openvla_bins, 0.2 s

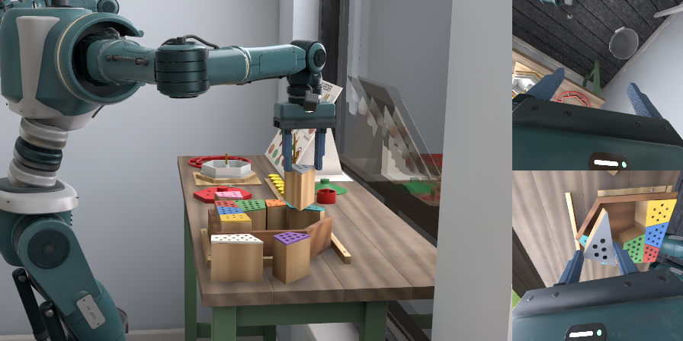R 91 -12 1518, -1 98 20, -95 5 -30, 53. L -429 -264 2274, -1 98 20, -50 -18 85, 110. Base. Camera 1305, 1 -98 -20

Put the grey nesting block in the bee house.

130 132 125 128 142 131 87 128 128 128 128 128 128 255 128 128 128
